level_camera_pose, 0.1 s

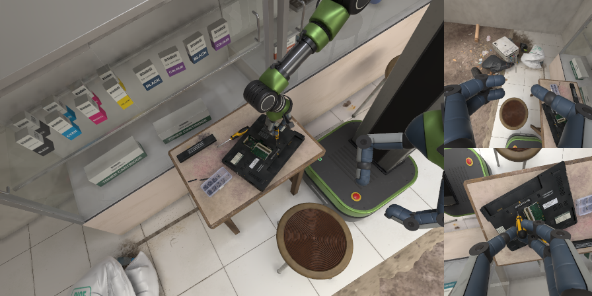R 63 789 483, -3 100 -3, -89 -4 -45, 0, tips 0 -7 144, 12 13 146, -12 5 146. L 148 373 96, -65 64 -40, -52 -1 85, 38, tips 0 28 129, 12 -27 130, -12 -27 130. Camera 1608, -16 87 46, 98 18 0
R516697371497600497411496455000t500500500i500500500m500500500 L537593274435564460448499585038t500500500i500500500m500500500

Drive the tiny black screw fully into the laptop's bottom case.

R515697371500600497458497409000t500512494i500484493m500495498 L537593274435564460448500585037
